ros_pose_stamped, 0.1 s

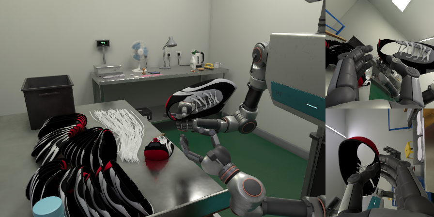R 471 -149 281, 33 93 16, 3 16 -99, 0, tips 0 -8 144, 23 5 146, 0 7 146, -23 4 146. L 489 -5 278, 43 -80 41, -79 -11 61, 32, tips 0 26 145, 23 -24 147, 0 -24 147, -23 -24 147. Base. Camera 725 672 611, -19 -93 -32, -98 21 -1
right_pose: {position: {x: 0.4715, y: -0.1486, z: 0.2805}, orientation: {x: -0.636, y: 0.117, z: -0.120, w: 0.753}}
right_gripper: {position: 0.0000}
right_thumb: {thumb_x: 0.0000, thumb_y: -0.0085, thumb_z: 0.1441}
right_index: {index_x: 0.0230, index_y: 0.0046, index_z: 0.1458}
right_middle: {middle_x: 0.0000, middle_y: 0.0068, middle_z: 0.1465}
right_ring: {ring_x: -0.0230, ring_y: 0.0042, ring_z: 0.1456}
left_pose: {position: {x: 0.4889, y: -0.0053, z: 0.2785}, orientation: {x: 0.533, y: -0.095, z: 0.520, w: 0.660}}
left_gripper: {position: 0.0323}
left_thumb: {thumb_x: 0.0000, thumb_y: 0.0256, thumb_z: 0.1448}
left_index: {index_x: 0.0230, index_y: -0.0244, index_z: 0.1466}
left_middle: {middle_x: 0.0000, middle_y: -0.0244, middle_z: 0.1466}
left_ring: {ring_x: -0.0230, ring_y: -0.0244, ring_z: 0.1466}
base: {forward: 0.0000, left: 0.0000, turn_left: 0.000}

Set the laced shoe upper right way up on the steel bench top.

right_pose: {position: {x: 0.4672, y: -0.1461, z: 0.2832}, orientation: {x: -0.621, y: 0.119, z: -0.113, w: 0.767}}
right_thumb: {thumb_x: 0.0000, thumb_y: 0.0151, thumb_z: 0.1302}
right_index: {index_x: 0.0230, index_y: -0.0066, index_z: 0.1407}
right_middle: {middle_x: 0.0000, middle_y: -0.0089, middle_z: 0.1387}
right_ring: {ring_x: -0.0230, ring_y: -0.0080, ring_z: 0.1395}
left_pose: {position: {x: 0.4970, y: -0.0207, z: 0.2867}, orientation: {x: 0.535, y: -0.095, z: 0.520, w: 0.659}}
left_thumb: {thumb_x: 0.0000, thumb_y: 0.0259, thumb_z: 0.1449}
left_index: {index_x: 0.0230, index_y: -0.0242, index_z: 0.1467}
left_middle: {middle_x: 0.0000, middle_y: -0.0242, middle_z: 0.1467}
left_ring: {ring_x: -0.0230, ring_y: -0.0242, ring_z: 0.1467}
base: {forward: 0.0000, left: -0.0001, turn_left: 0.000}
